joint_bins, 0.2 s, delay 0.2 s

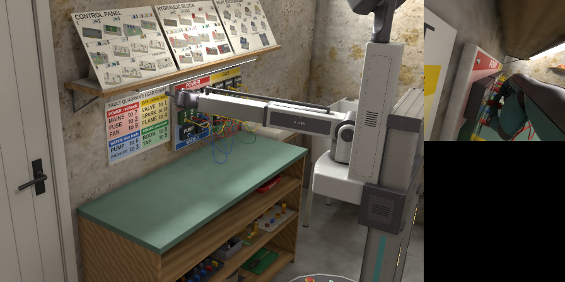R joints -9 92 292 -71 -83 110, 897 -73 320, 41 -49 -77, -9 -86 50, 0, tips 16 36 104, 19 56 102, 7 33 74, -8 29 68, -17 31 60. Torso joints 688. Base. Camera -382 1827 1027, 48 -80 -37, -85 -52 2

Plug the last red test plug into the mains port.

128 128 130 128 128 128 0 127 129 127 128 128 128 128 128 127 128 128 128 128 128 128 128 128 128 128
